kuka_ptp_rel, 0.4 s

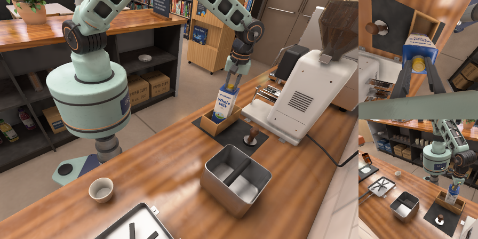R joints 34 46 40 86 -32 61 -63, 638 -98 198, -1 0 -100, -97 24 1, 26. Torso joints 280. Camera 410 -760 582, 3 75 -66, 100 3 8

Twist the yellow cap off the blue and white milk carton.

PTP_REL {A1 4.54, A2 4.30, A3 9.32, A4 -0.77, A5 -7.97, A6 4.16, A7 -38.46}
GRIP(0.0)
SET_torso({t1 1.0})
